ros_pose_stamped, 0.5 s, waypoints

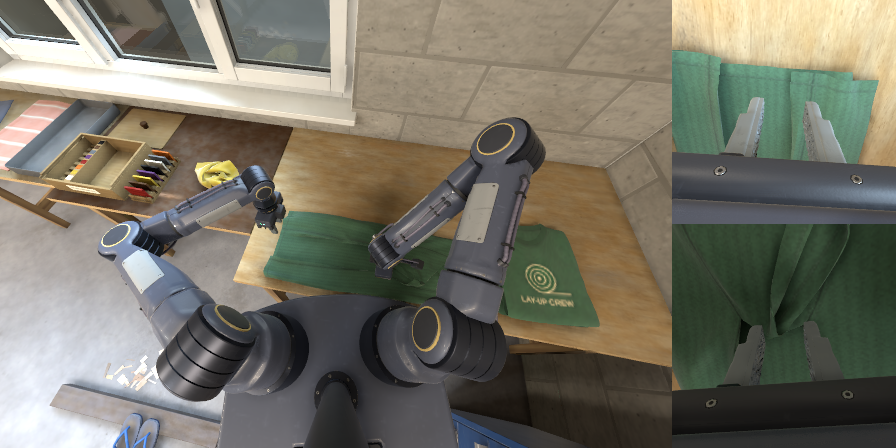R 308 -177 813, 20 -19 -96, -95 22 -24, 33. L 440 181 863, 0 0 -100, 97 -22 0, 33. Base. Head -2 61. Camera 39 -2 1583, 48 -2 -88, -4 -100 0
right_pose: {position: {x: 0.3083, y: -0.1773, z: 0.8131}, orientation: {x: -0.609, y: 0.781, z: -0.138, w: 0.018}}
right_gripper: {position: 0.0332}
left_pose: {position: {x: 0.4405, y: 0.1808, z: 0.8629}, orientation: {x: -0.783, y: -0.623, z: 0.001, w: 0.001}}
left_gripper: {position: 0.0334}
base: {forward: 0.0000, left: 0.0000, turn_left: 0.000}
head: {pan: -0.042, tilt: 1.064}

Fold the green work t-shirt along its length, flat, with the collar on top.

right_pose: {position: {x: 0.2838, y: -0.2297, z: 0.8455}, orientation: {x: -0.620, y: 0.784, z: -0.033, w: 0.004}}
left_pose: {position: {x: 0.4404, y: 0.1806, z: 0.8630}, orientation: {x: -0.782, y: -0.623, z: 0.001, w: 0.001}}
base: {forward: -0.0001, left: -0.0001, turn_left: 0.000}
head: {pan: -0.044, tilt: 1.063}
